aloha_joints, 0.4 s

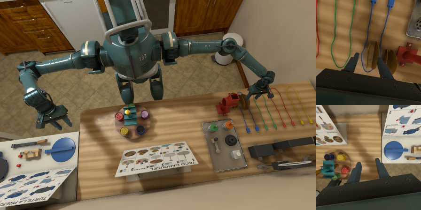R joints 115 82 -88 116 -83 95 23, 408 -369 1144, 33 6 -94, 21 -98 1, 41. L joints 111 88 -138 44 -60 65 -52, 296 764 897, 19 0 -98, -2 -100 0, 54. Torso joints 418. Base. Camera 660 87 1920, -36 3 -93, 12 99 -2
[1.929, 1.541, -2.403, 0.767, -1.049, 1.130, -0.916, 0.49, 2.002, 1.429, -1.529, 2.019, -1.446, 1.650, 0.398, 0.37, 0.418, 0.000, 0.000, 0.000]

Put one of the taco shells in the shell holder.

[1.865, 1.514, -2.434, 0.744, -0.950, 1.084, -0.950, 0.49, 2.002, 1.429, -1.529, 2.019, -1.446, 1.650, 0.399, 0.37, 0.418, 0.000, 0.000, 0.000]
